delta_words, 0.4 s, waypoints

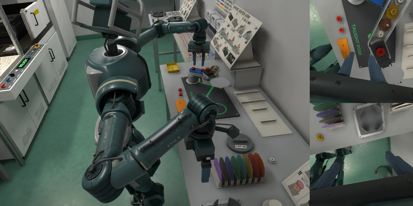R 90 574 451, 1 100 0, 8 0 -100, 110. L 192 602 1144, 0 100 -1, 94 0 -33, 34. Base. Camera 837, -5 60 80, 100 9 0

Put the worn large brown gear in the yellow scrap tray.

R right 0 L right 78 down 36 away 51 cw 10 B500500500
